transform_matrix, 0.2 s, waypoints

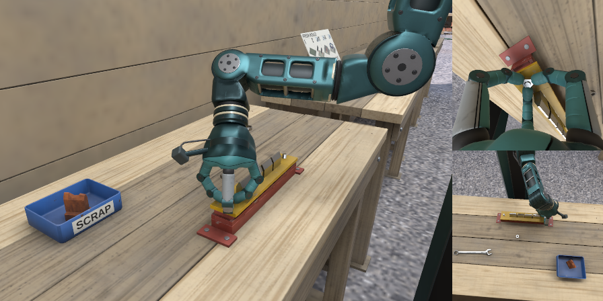R 371 31 45, 0 0 -100, 9 -100 0, 14, tips 0 -16 135, 14 8 135, -13 7 135. Base. Camera 301 563 389, 13 -91 -40, -99 -15 1
matrix: 0.996 0.088 0.000 0.371 0.088 -0.996 0.000 0.031 0.000 0.000 -1.000 0.045; gripper: 0.014; thumb: 0.000 -0.016 0.135; index: 0.014 0.008 0.135; middle: -0.013 0.007 0.135
base: 0.000 0.000 0.000

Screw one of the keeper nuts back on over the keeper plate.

matrix: 0.950 -0.313 -0.008 0.371 -0.313 -0.950 -0.006 0.031 -0.006 0.008 -1.000 0.045; gripper: 0.000; thumb: 0.000 -0.013 0.134; index: 0.010 0.005 0.132; middle: -0.009 0.005 0.132
base: -0.001 0.000 0.000
